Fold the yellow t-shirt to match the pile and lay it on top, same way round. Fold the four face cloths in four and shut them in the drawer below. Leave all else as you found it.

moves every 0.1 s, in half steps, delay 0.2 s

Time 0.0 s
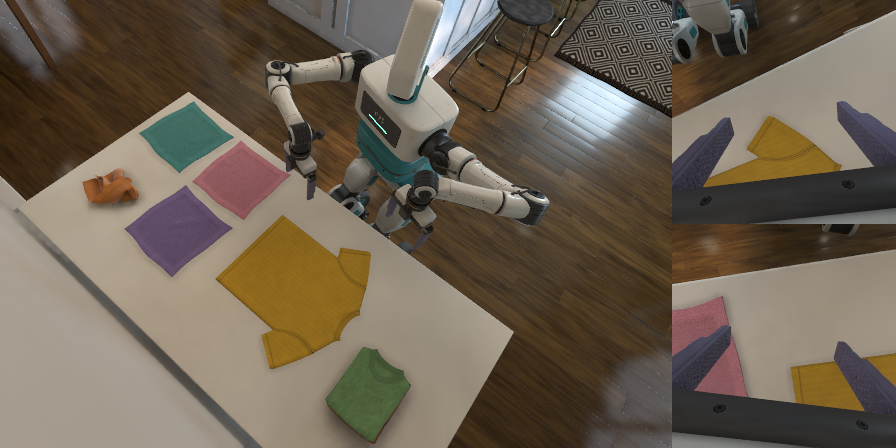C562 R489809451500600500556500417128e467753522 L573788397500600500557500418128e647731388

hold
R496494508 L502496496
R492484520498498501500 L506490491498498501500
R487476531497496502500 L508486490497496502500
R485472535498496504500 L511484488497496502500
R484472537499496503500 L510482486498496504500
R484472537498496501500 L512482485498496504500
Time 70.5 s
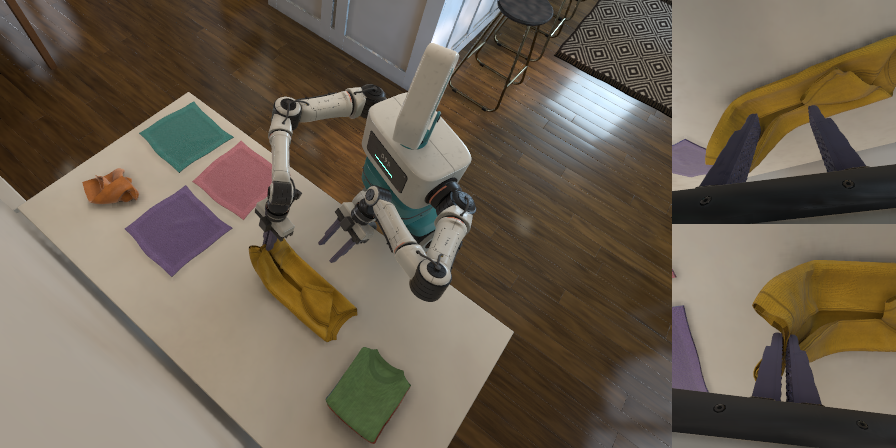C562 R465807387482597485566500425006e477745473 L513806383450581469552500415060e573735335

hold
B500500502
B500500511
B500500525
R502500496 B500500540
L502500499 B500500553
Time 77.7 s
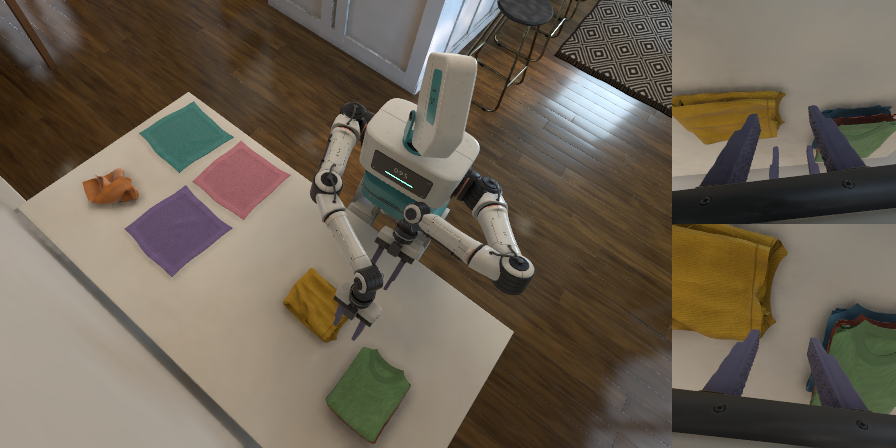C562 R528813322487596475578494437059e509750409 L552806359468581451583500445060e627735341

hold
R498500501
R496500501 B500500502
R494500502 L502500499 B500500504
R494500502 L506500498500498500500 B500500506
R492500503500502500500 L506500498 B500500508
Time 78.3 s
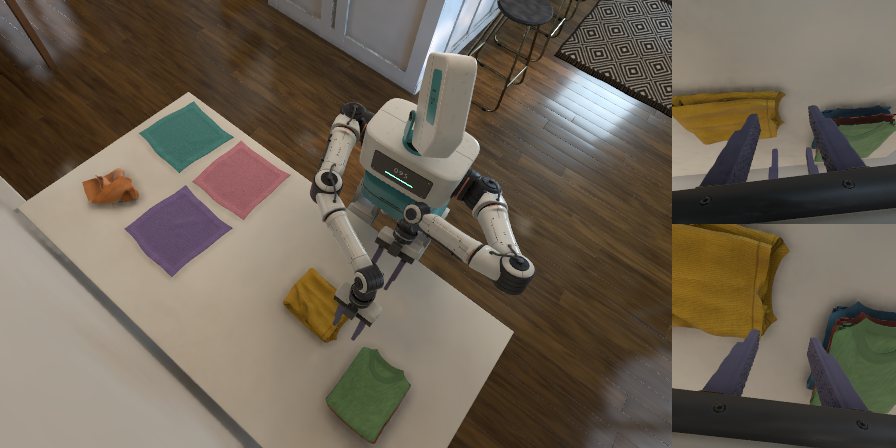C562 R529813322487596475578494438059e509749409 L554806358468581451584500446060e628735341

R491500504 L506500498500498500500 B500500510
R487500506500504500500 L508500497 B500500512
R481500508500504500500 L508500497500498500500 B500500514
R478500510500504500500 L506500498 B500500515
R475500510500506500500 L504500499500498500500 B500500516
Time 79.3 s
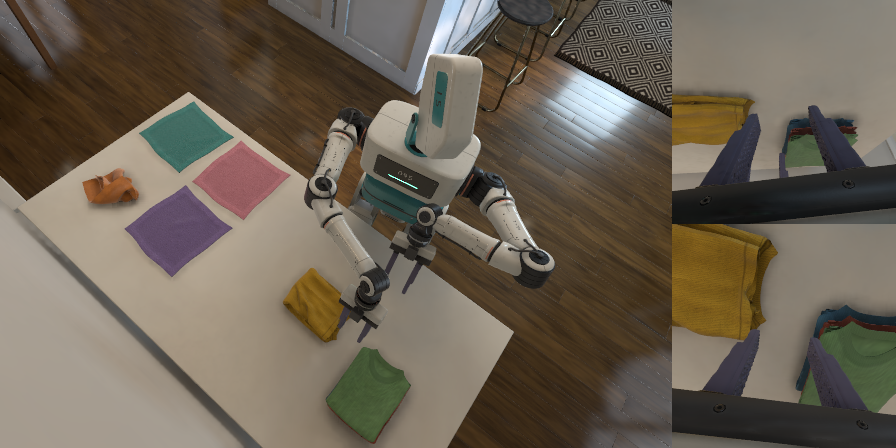C562 R533813320488596475580494440059e504748403 L568806355475581447591500458060e644735346

R461500517500508500500 L502500499 B500500523
R459500518500508500500 L503500501 B500500523
R458500516500508500500 L503500501 B500500523
R456500518500510500500 B500500524
R456500518503510501500 L500500500500498500500 B500500524
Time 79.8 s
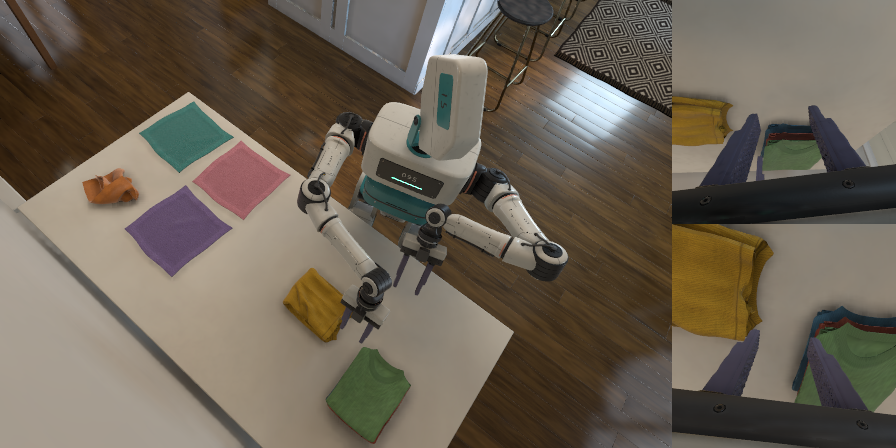C562 R534813320488596474580494441059e499748399 L579806353481581444595500467060e654735352

R458500516503508501500 L500500500 B500500523
R456500518500508500500 B500500522
R455500519500510500500 L498500501 B500500522
R458500516500510500500 L497500499500502500500 B500500521
R461502517500508500500 L497500499 B500500520
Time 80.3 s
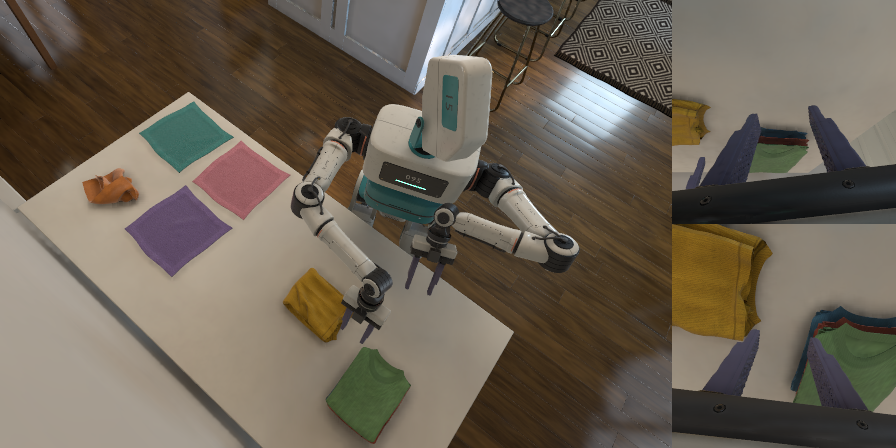C562 R534813320488596474580494441059e495747395 L588806353486581443597500476060e663735358

R461500517500508500500 L497500499 B500500518
R462500516500508500500 L496500501 B500500517
R466500514501506502500 L496500501 B500500516
R467500512503506501500 L496500501500502500500 B500500515
R471500510502506499500 L494500499 B500500513
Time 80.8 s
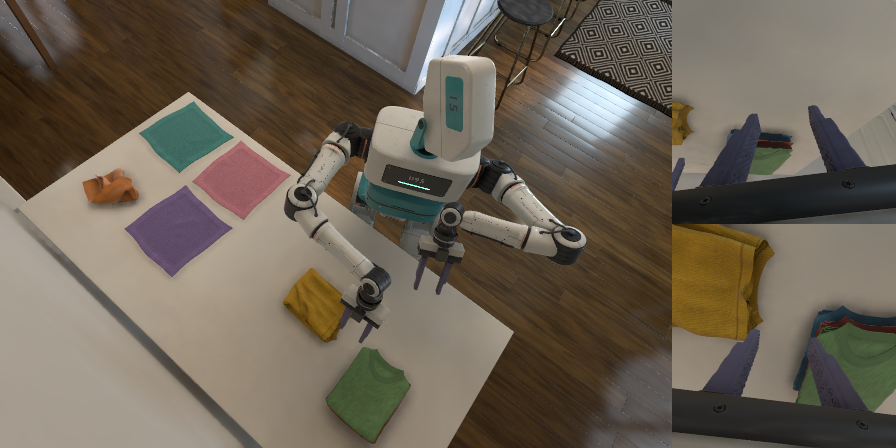C562 R533813320488596474580494440059e491747393 L594806353489581442598500482060e669735363

R473500511500506500500 L494500499 B500500510
R475500510500506500500 L494500499500502500500 B500500508
R480500509500504500500 L494500499 B500500507
R483500507500504500500 L494500499 B500500505
R487500506 L494500499500502500500
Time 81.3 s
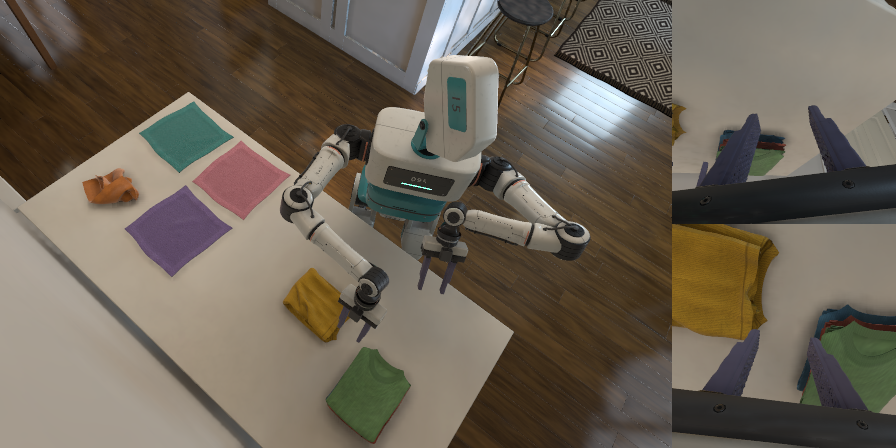C562 R532813321488596475579494439059e488746392 L597806353490581442599500484060e672735366

R489500505500502500500 L493500500
R492500503 L493500500500502500500
R496500501
hold
hold
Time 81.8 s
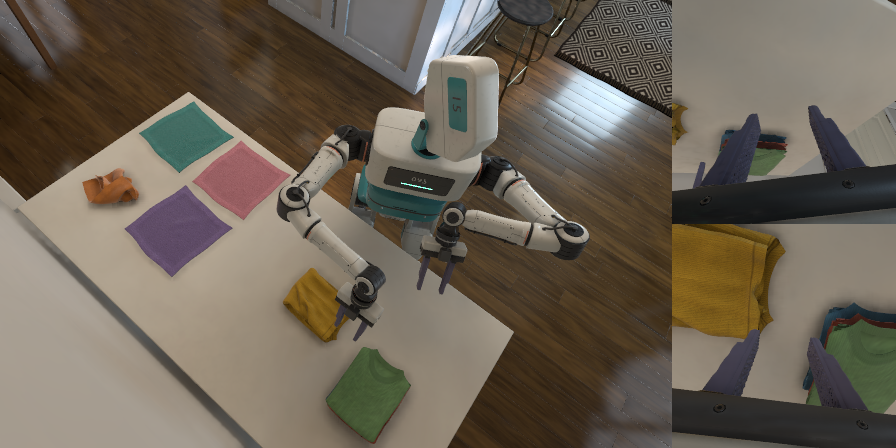C562 R529813322487596475578494438059e486746393 L595806353490581442599500483060e671735366

R497504507506500498492 L514494481500506500460
R495508513511500495500 L527488462500514500460
R495510513513500494500 L533484453500516500460
R493510514514500495500 L533484453500516500460
R491510516514502495500 L532484454500514500472
R493510514514502495500 L532486454500514500500
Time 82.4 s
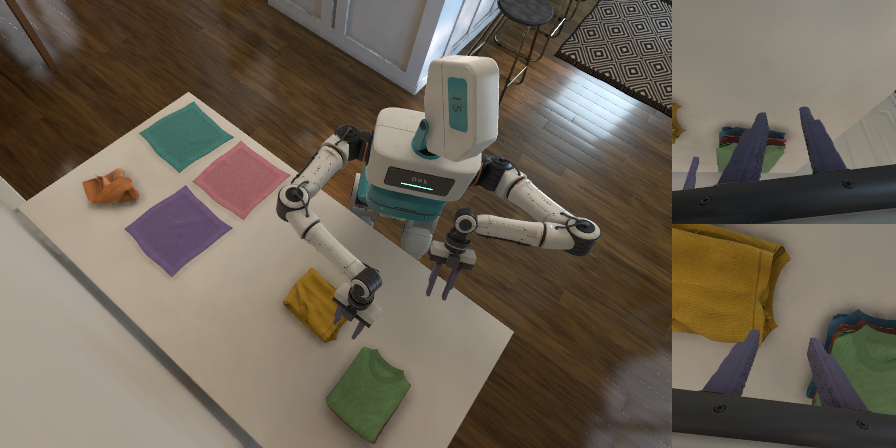C562 R528814324491598482578496438052e486748393 L601803345484581444596500473020e687738374

R493510514513500494500 L532486454498516501500
R493510514513500494500 L533486456498516501500
R490508514514500495500 L533484456499514498500
R493510514514500495500 L532484454499514498500
R493510514514500495500 L532484454500516500500
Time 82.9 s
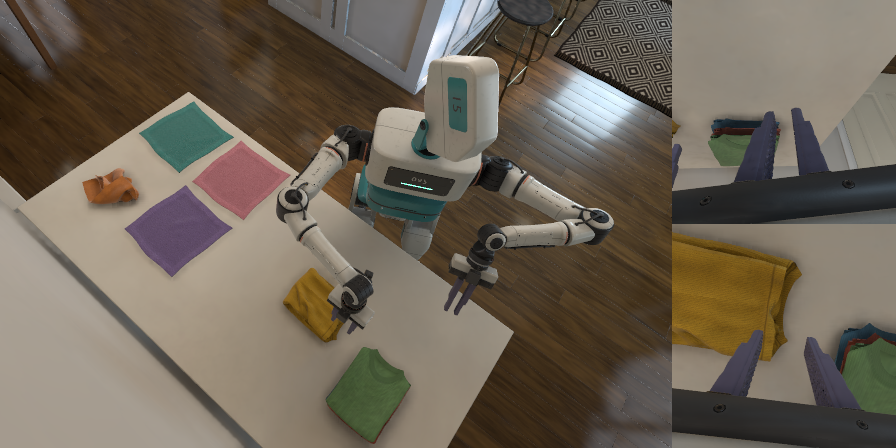C562 R526817328496600495578500437051e486750393 L610799333476581446591501459020e701743384

R493508514514502495500 L532484454500516500500
R496510515513502494500 L532486454500514500500
R493512514513500494500 L532486454499514498500
R490510514514500495500 L533486456497516499500
R495508513512500497500 L530486458498514501500
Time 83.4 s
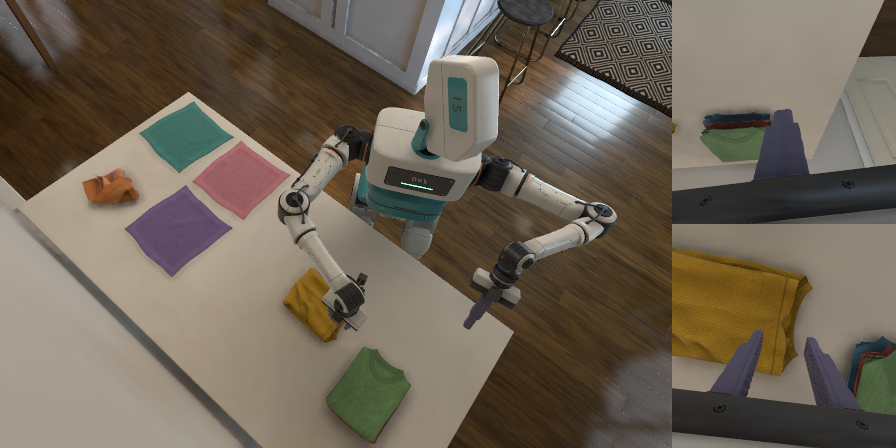C562 R524820332501600508577504437051e486753392 L619795320469581451585501447000e706746390

R498504508508500497500 L518492473500508500500
L506496491
hold
hold
R500510500498500501504
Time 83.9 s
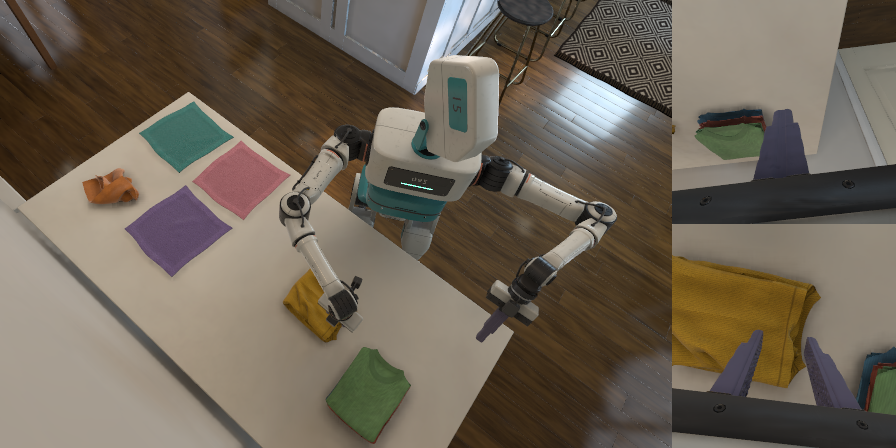C562 R523821334504599515578507437051e487754391 L624792313464581453580500440000e707747390

R500518500
R498522501
R501520502
R503520501
R503520501
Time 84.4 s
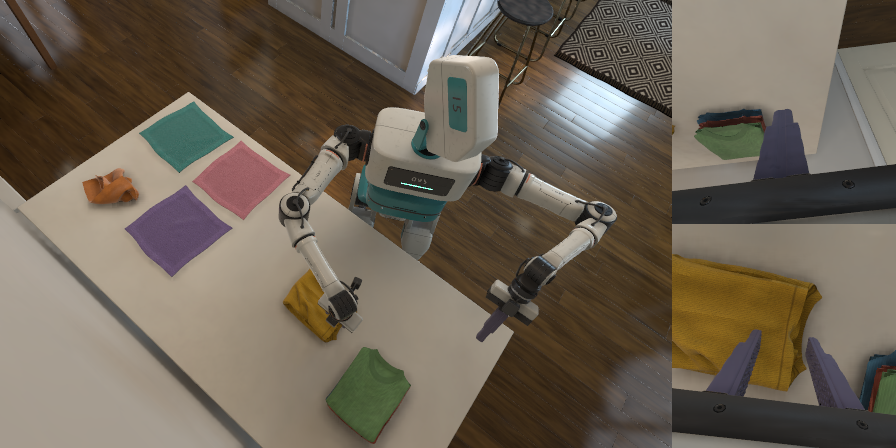C562 R523825335503599515578507437055e487756392 L624792313465581453580500440000e707747390

R501520502
R501518502
R500512500
hold
hold
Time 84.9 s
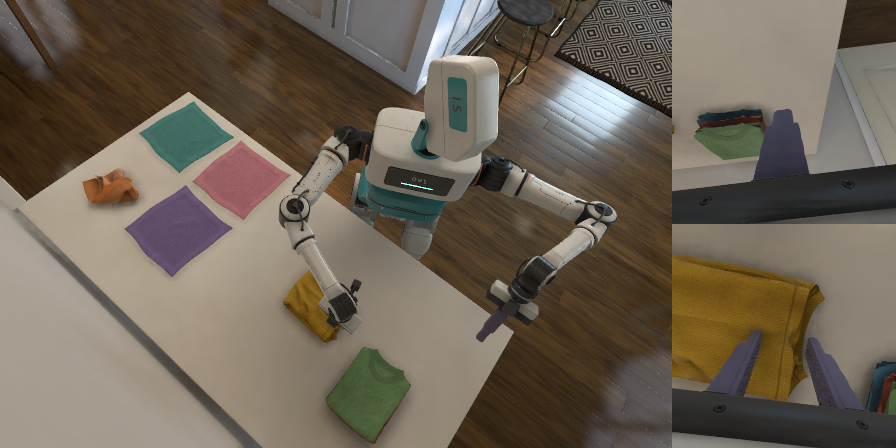C562 R524830335503599515578507437055e487758392 L624792313465581453580500440000e707747390

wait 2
R500504500
R500506500
R500506500
R500504500
R500504500
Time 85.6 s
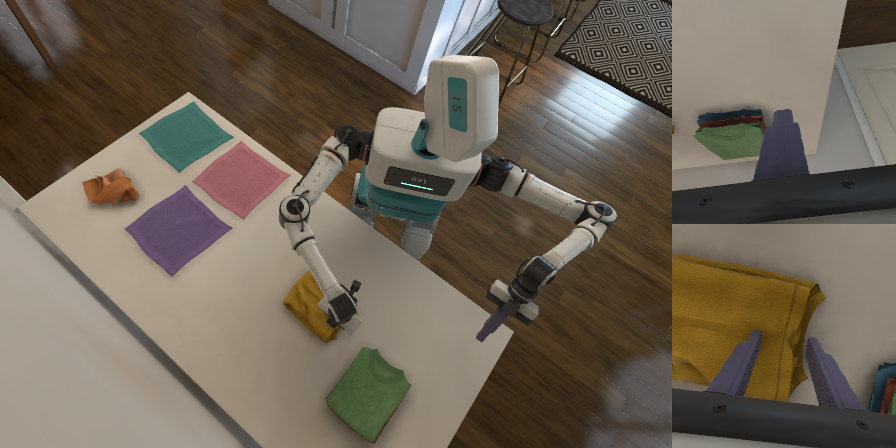C562 R524831335503599515578507437056e487759391 L624792313465581453580500440000e707747390

R500504500
R500504500
R500504500
R500504500
R500504500
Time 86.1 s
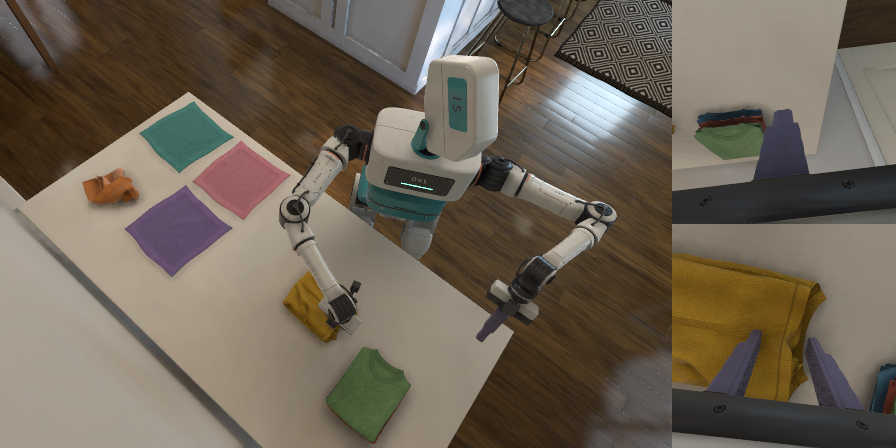C562 R524832335503599515578507437056e487759391 L624792313465581453580500440000e707747390

R500504500
R500504500
R500504500
R500506500
hold
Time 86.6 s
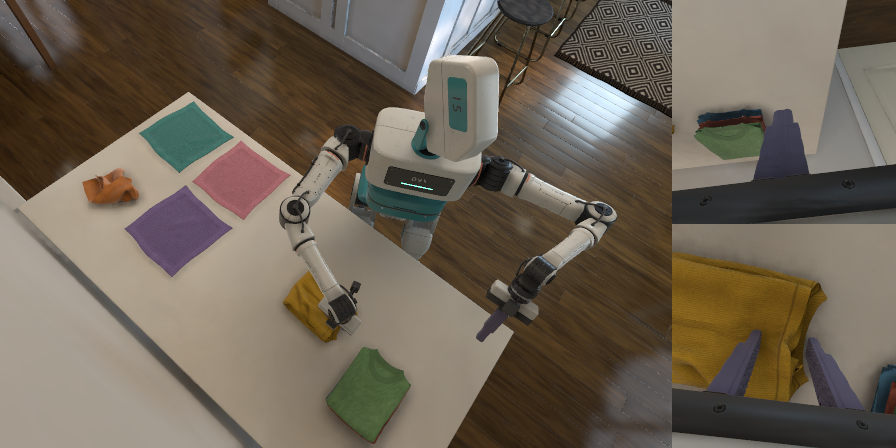C562 R524833335503599515578507437056e487759391 L624792313465581453580500440000e707747390

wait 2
R500504500500502500495
R498506501
R497506502499500498490
R496504505
R496504505502500499486
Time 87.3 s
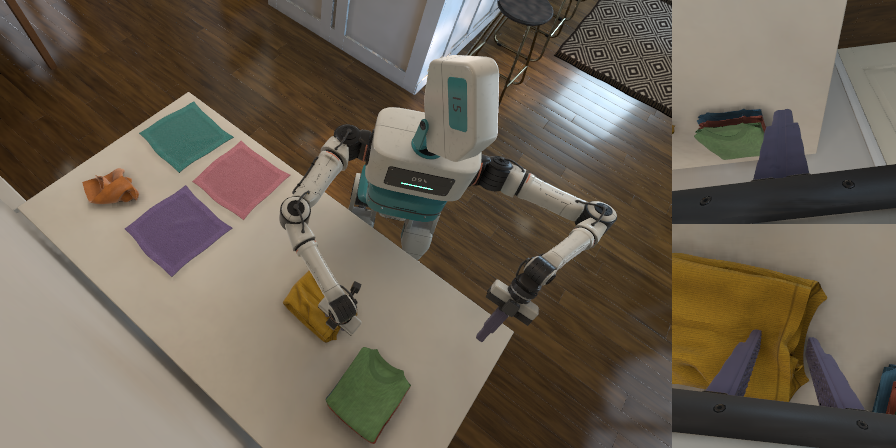C562 R523833335502599515577508437055e487759391 L624792313465581453580500440000e707747390

R497504502
R497506502499500498495
R496506505
R498504504500500500495
R495506503
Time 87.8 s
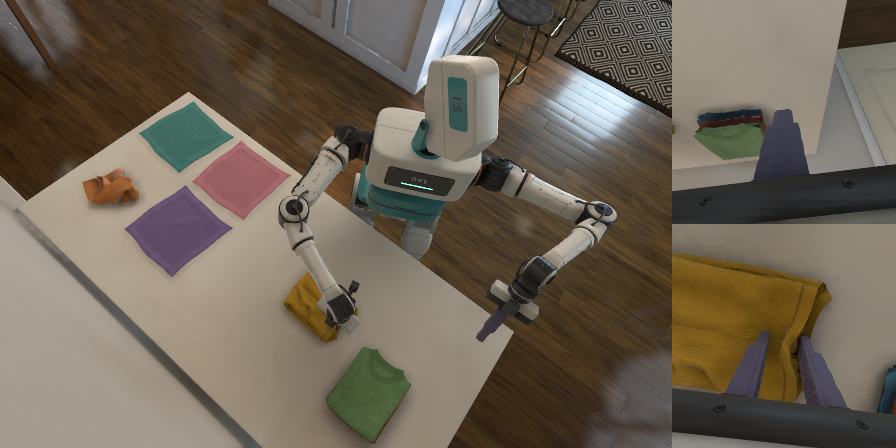C562 R522833336503599515577507437035e485759392 L624792313465581453580500440000e707747390

R497506502499500498495
R496506505
R495506503502500499495
R495508503502500499500
R498508504500500500495
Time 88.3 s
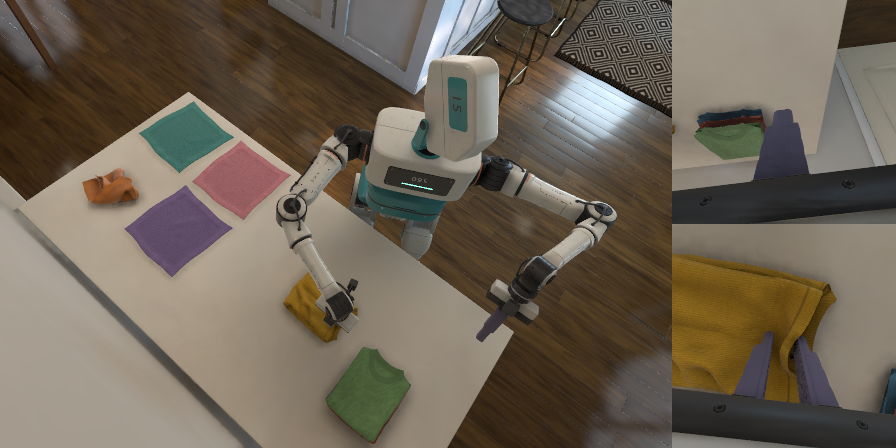C562 R521833337503599515577507437021e484759393 L624792313465581453580500440000e707747390

R495508503
R495508503499500498492
R493506507
R493506507
R493508504
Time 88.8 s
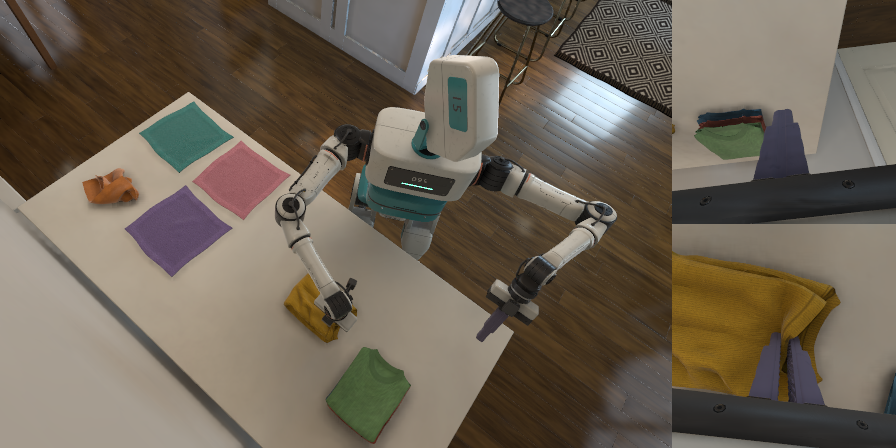C562 R520833338503599514577507437009e483759394 L624792313465581453580500440000e707747390

R495508503
R496506505
hold
hold
hold
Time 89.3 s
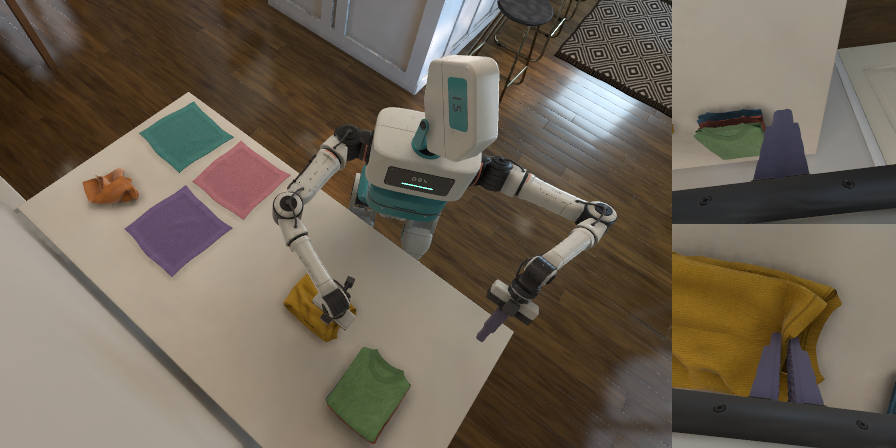C562 R519833338503599514577506437008e482759395 L624792313465581453580500440000e707747390

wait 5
R498508501503500501510
R500508500
R505508497504500502519
R507508496504500502500
R507508496504500502510
R509508492504500502500
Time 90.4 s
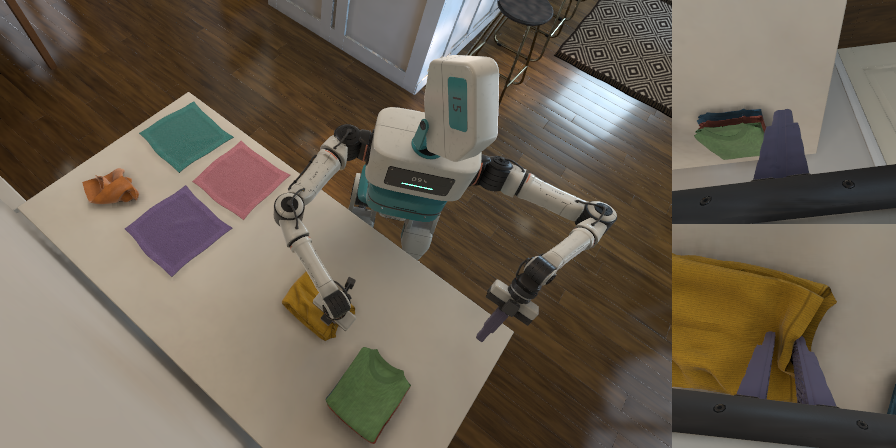C562 R520833338502599516577509437028e484759393 L624792313465581453580500440000e707747390

R509508492502500503510
R510508493501500502500
R508508494501500502511
R510508493501500502500
R512510492502500503500
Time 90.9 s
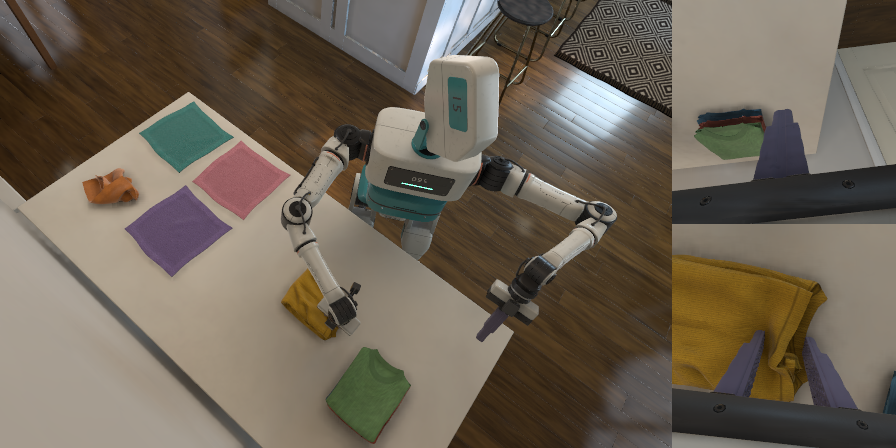C562 R522833336500598519577512437056e489760390 L624792313465581453580500440000e707747390

hold
R503510498
hold
R502508499
hold
hold
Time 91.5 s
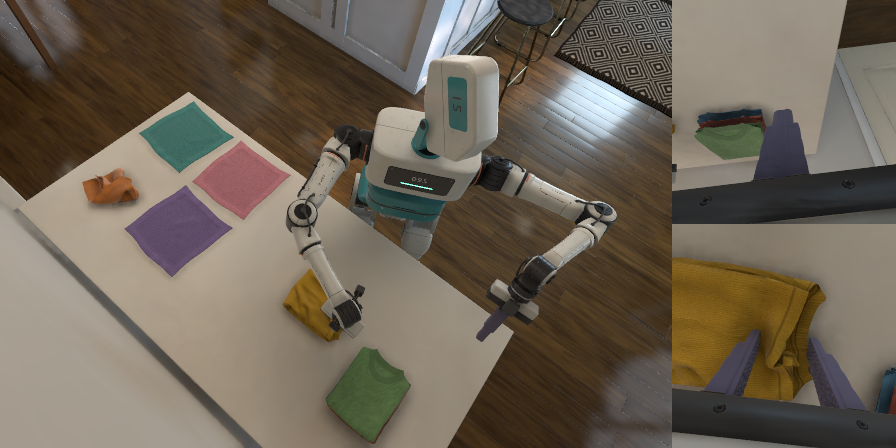C562 R524833335498598519577514438058e492760389 L624792313465581453580500440000e707747390

hold
R500506500503500501496
R498506501
R497506502502500503492
R495506503502500503500
R496506505504500502496
R495506506504502502500
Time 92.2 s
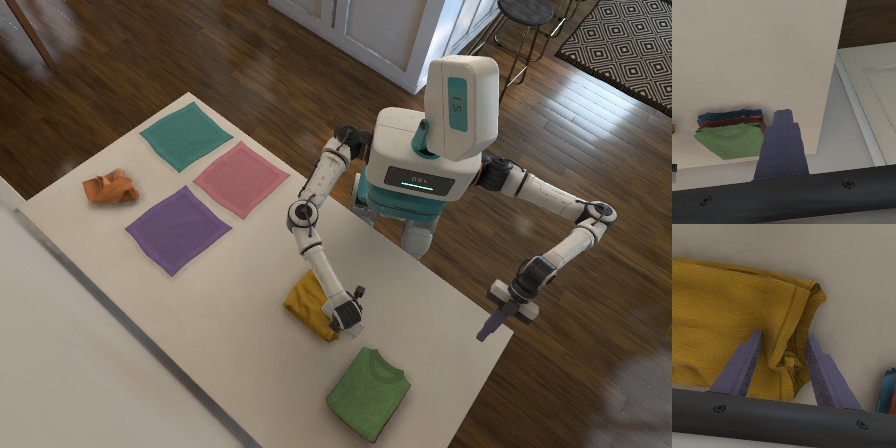C562 R524833335497598520577515438050e493759388 L624792313465581453580500440000e707747390

R495506506502500503496
R493508504503500505500
R495508503505500504496
R495508506505500504500
R495506506503500505496
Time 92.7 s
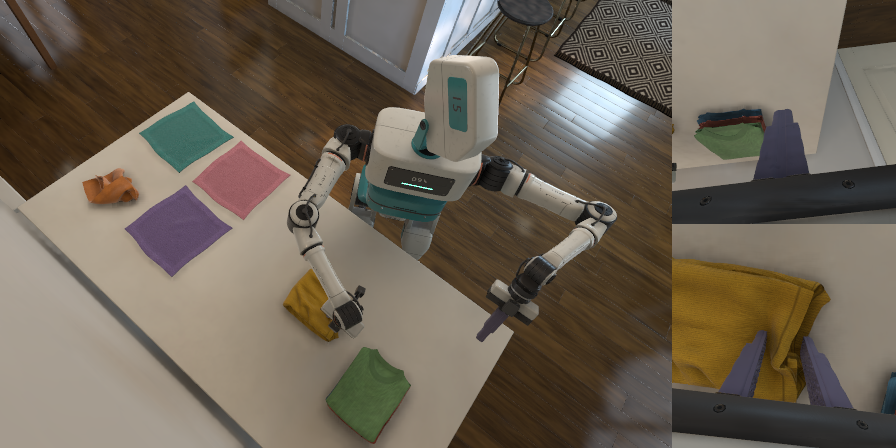C562 R523833336495597522576518438038e494759388 L624792313465581453580500440000e707747390

R493506507503500505500
R493506504506500505495
R493506504506502505500
R495506503506500505496
R493508504506500505500
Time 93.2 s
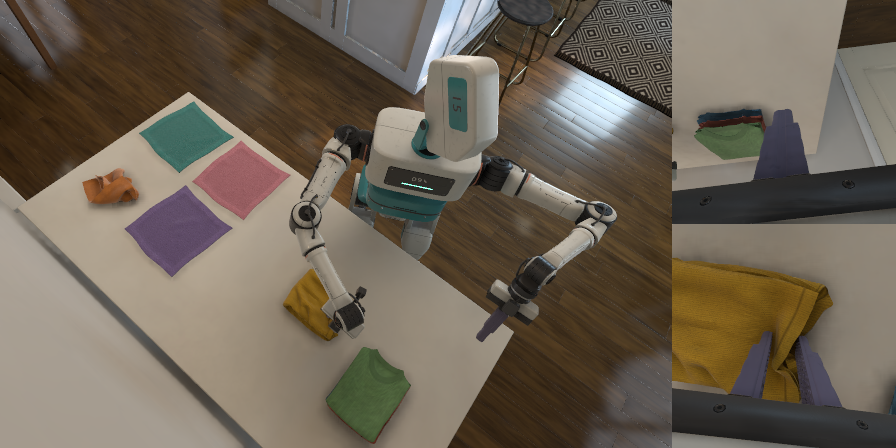C562 R522833336492596525576523439029e496759387 L624792313465581453580500440000e707747390

R495506506504500507496
R495506506504500507500
R493506504504500507495
R493506504
R493504504501500502495
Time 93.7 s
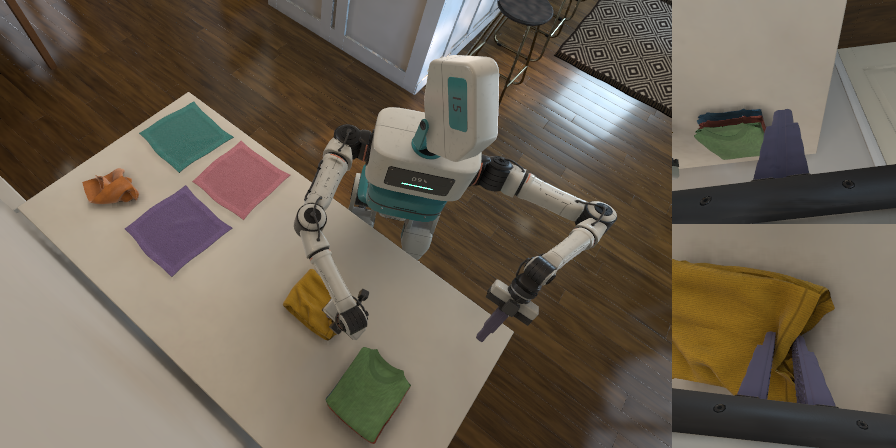C562 R521833337487595529575529440017e499760386 L624792313465581453580500440000e707747390

R492504506
R493504504502500499494
R495504503502500499494
R497504502
R497504502
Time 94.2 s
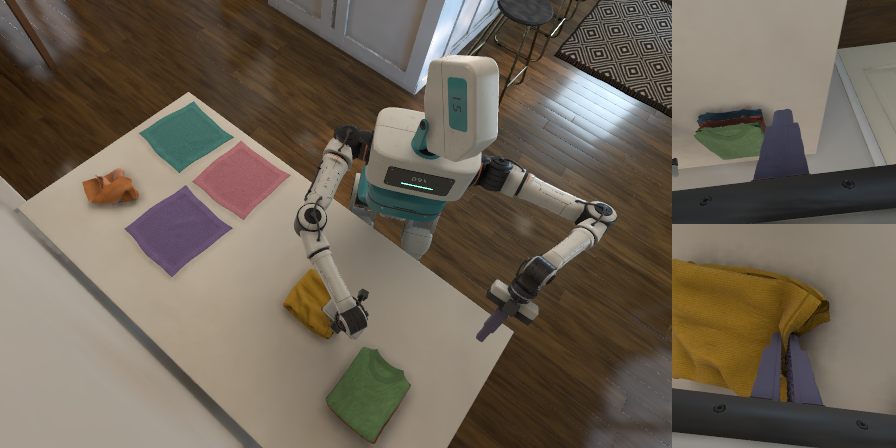C562 R520833338486594530574530440007e498760386 L624792313465581453580500440000e707747390

R497506502
hold
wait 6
R498498501
R497494502497502499500
R497492502
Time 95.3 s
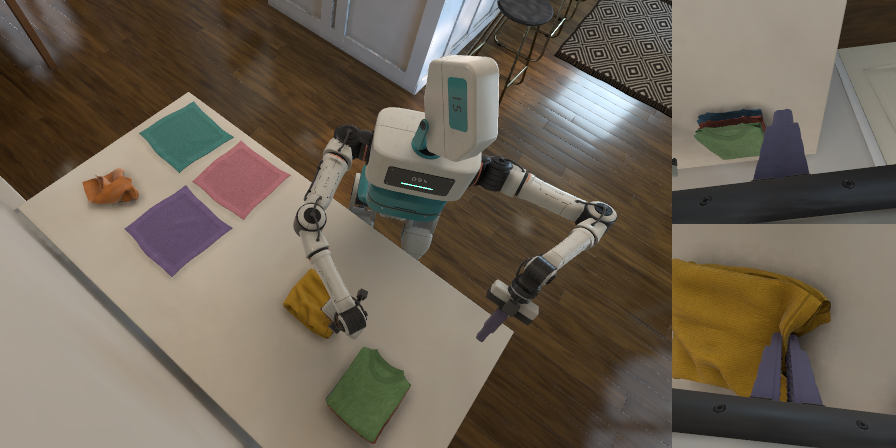C562 R520833338486594530574530440007e498759386 L624792313465581453580500440000e707747390

R497488502
R498484501499500498500
R497482502
R497478502496502498500
R498474504495502496500
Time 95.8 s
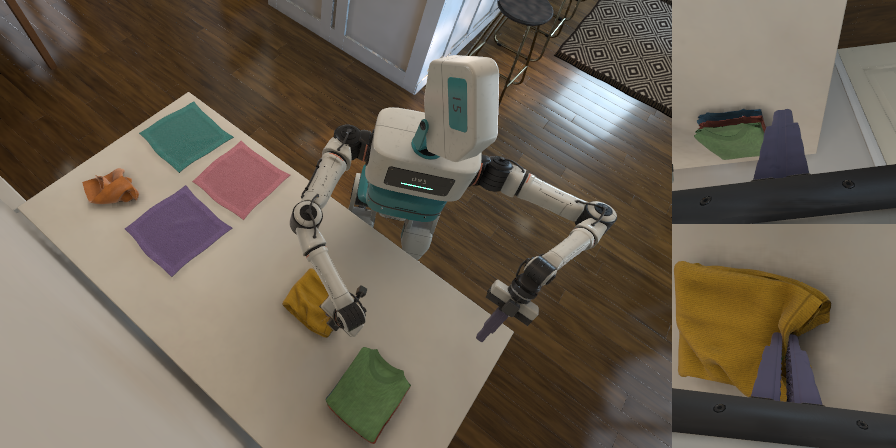C562 R519829339487595528574528439006e495757387 L624792313465581453580500440000e707747390

R496470505497502495500
R495468506497502495500
R493468504497502495500
R493468504497502495500
R495468506497502495500
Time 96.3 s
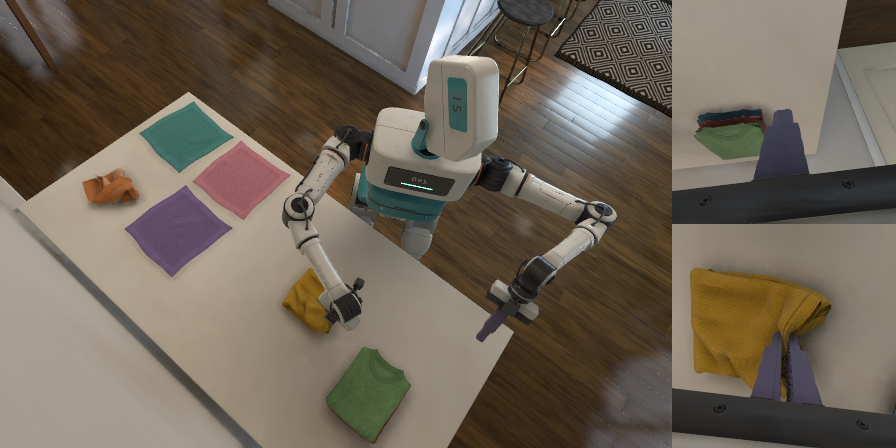C562 R517821340492597524574522437006e488753391 L624792313465581453580500440000e707747390

R495468506497502495500
R496468505497504495500
R495468503
R493468504498502497500
R496472505497502495500
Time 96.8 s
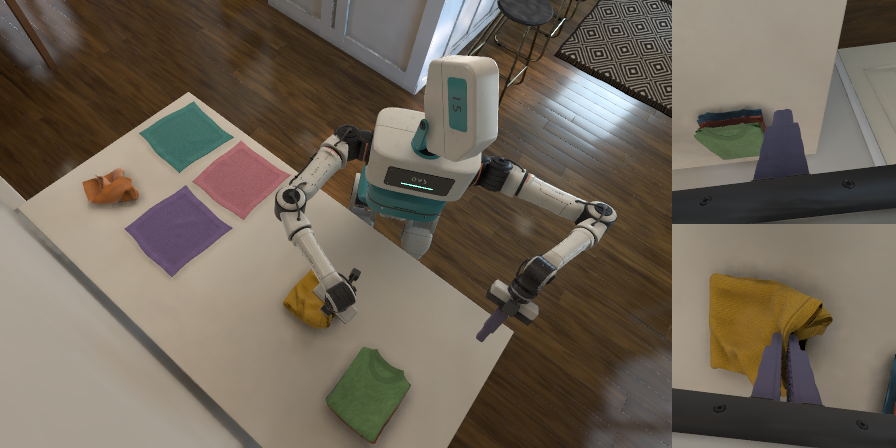C562 R516811342497598521573517434006e484749394 L624792313465581453580500440000e707747390

R498482504
hold
hold
hold
hold
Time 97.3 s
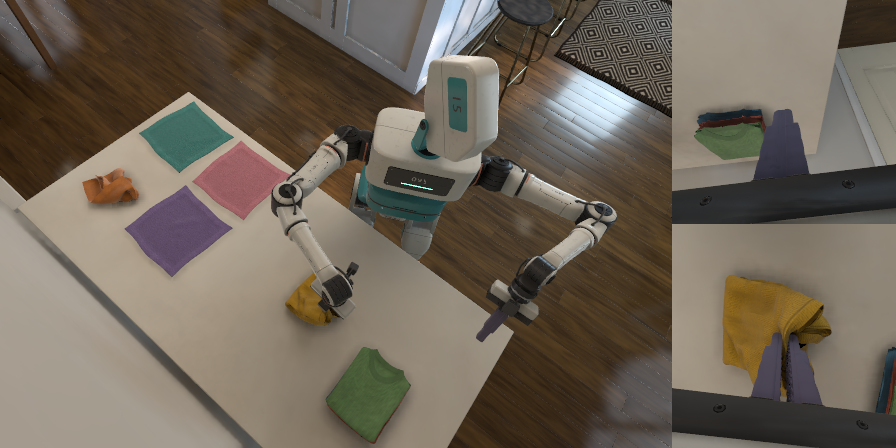C562 R515808342499598520573514433006e482748396 L624792313465581453580500440000e707747390

hold
R498484501498502497500
R497468502497504495500
R497460502495504496500
R498460501495502496500
R497460499497502495500
R497462502497504495500
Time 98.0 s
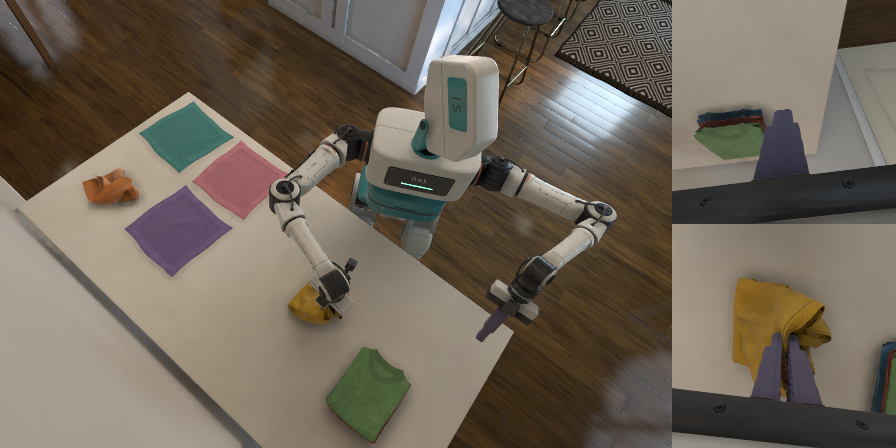C562 R515801343502599517572510431006e479745398 L624792313465581453580500440000e707747390

R497462502497504495500e491474516
R497460502497504495500e494464516
R497462502497504495500e495472513
R498464501495504496500
R499466498495504496500
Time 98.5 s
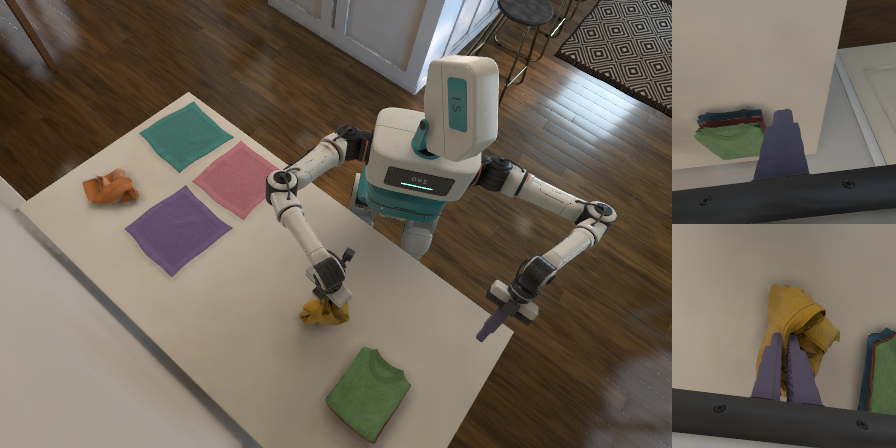C562 R514790343507599513570504429006e477738401 L624792313465581453580500440000e707747390

R502468496497504495500
R504472492494510495500
R509476489492518496500
R513480487491520497500
R513482484489520495500
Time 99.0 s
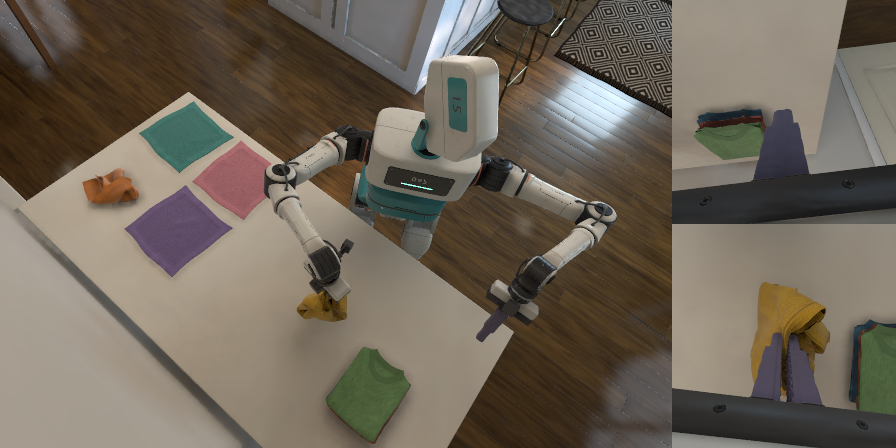C562 R515781342512599506563497422006e476735403 L624792313465581453580500440000e707747390

R512484482489522495500
R514484481489522495500
R515484483489520495500
R515482483491520494500
R515484483492520496500
